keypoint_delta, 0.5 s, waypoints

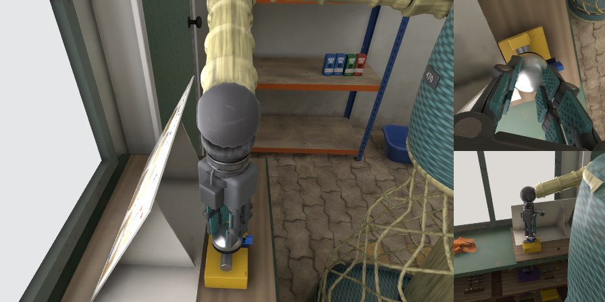R 0 444 355, -1 100 0, 78 1 -63, 30. Camera 580, 0 61 79, 100 0 0

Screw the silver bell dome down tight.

R500506499546501516455501488
